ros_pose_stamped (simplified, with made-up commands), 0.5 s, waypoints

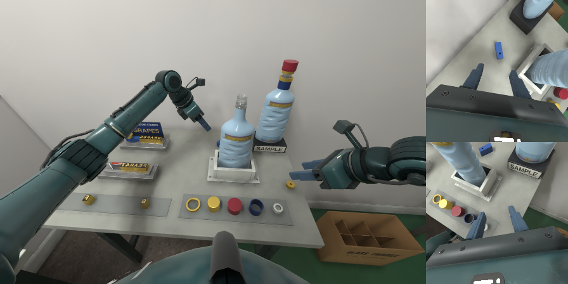R 403 -222 898, 50 40 -77, 62 -78 0, 50. L 621 73 896, 24 -45 -86, -87 -49 1, 57. Base. Camera 114 5 1239, 76 5 -65, 6 -100 0
right_pose: {position: {x: 0.4028, y: -0.2223, z: 0.8984}, orientation: {x: -0.887, y: -0.311, z: -0.323, w: 0.111}}
right_gripper: {position: 0.0500}
left_pose: {position: {x: 0.6210, y: 0.0729, z: 0.8962}, orientation: {x: 0.832, y: -0.487, z: 0.228, w: 0.138}}
left_gripper: {position: 0.0573}
base: {forward: 0.0000, left: 0.0000, turn_left: 0.000}

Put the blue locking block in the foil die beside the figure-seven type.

right_pose: {position: {x: 0.4027, y: -0.2225, z: 0.8986}, orientation: {x: -0.887, y: -0.311, z: -0.323, w: 0.111}}
left_pose: {position: {x: 0.6505, y: 0.0022, z: 0.8197}, orientation: {x: 0.859, y: -0.442, z: 0.229, w: 0.119}}
